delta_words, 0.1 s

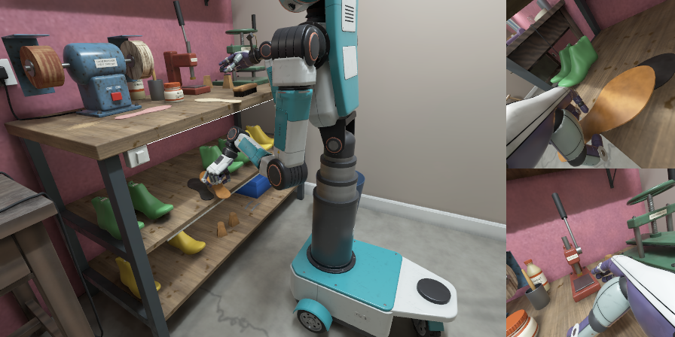R -134 64 1260, -87 47 -17, -27 -17 95, 93, tips 15 -10 122, 21 103 119, 4 105 123, -13 105 119, -28 101 98. L -174 505 972, 1 100 0, 87 -1 49, 21, tips 18 -19 108, 18 -79 106, 7 -32 70, -8 -29 64, -17 -31 56. Camera 1021, -2 41 91, 100 6 0

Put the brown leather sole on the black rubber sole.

R right 0 L down 1 away 5 ccw 1 close 15t501477490i503524489m500500500r500500500l501500500
